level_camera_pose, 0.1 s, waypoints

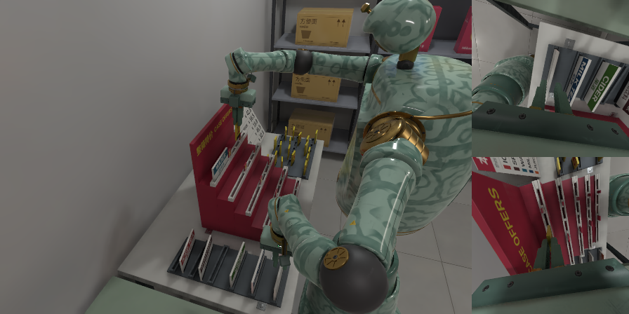R -11 494 912, -4 100 2, 94 5 -34, 5. L 101 727 497, 0 100 0, -94 0 33, 16. Base. Camera 824, -2 58 82, 100 3 0
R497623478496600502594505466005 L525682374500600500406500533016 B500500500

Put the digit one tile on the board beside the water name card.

R494623473495600501594505467000
